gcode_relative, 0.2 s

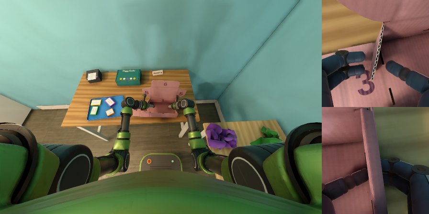R 567 -136 5, 41 -11 -91, -5 -99 10, 2, tips 0 -16 124, 12 4 130, -12 3 130. L 571 111 54, 57 -19 -80, -32 -95 0, 30, tips 0 24 129, 12 -23 130, -12 -23 130. Base. Head 0 61. Camera 97 1 848, 49 0 -87, 0 -100 0

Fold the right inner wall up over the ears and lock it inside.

T1 G91 G1 X0.0 Y0.0 Z0.0 A0.0 B0.0 C0.0 S0.0
T2 G91 G1 X-0.3 Y-2.0 Z-15.3 A0.7 B2.2 C2.2 S23.4
T2 M100 (thumb) 0.0 -2.3 -1.1
T2 M100 (index) 0.0 0.9 -0.5
T2 M100 (middle) 0.0 1.3 -0.5
